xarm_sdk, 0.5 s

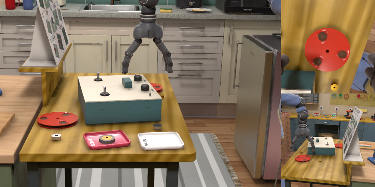R 651 -273 88, -1 0 -100, -92 -38 1, 149, tips 0 -86 177, 15 85 178, -15 85 178. Base. Camera 355 1443 512, 18 -94 -29, -98 -19 2
arm.set_servo_cartesian([651.3, -273.5, 88.2, 179.6, 0.0, -67.5])
arm.set_gripper_position(832)
arm.move_thumb(0.0, -86.2, 176.6)
arm.move_index(15.2, 85.4, 178.5)
arm.move_middle(-15.2, 85.4, 178.4)
base.move(0.0, 0.0, 0.0)

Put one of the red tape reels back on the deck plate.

arm.set_servo_cartesian([650.8, -273.9, 61.2, 179.6, 0.0, -67.0])
arm.set_gripper_position(833)
arm.move_thumb(0.0, -85.9, 176.6)
arm.move_index(15.2, 85.3, 178.5)
arm.move_middle(-15.2, 85.3, 178.5)
base.move(0.0, -0.1, 0.0)
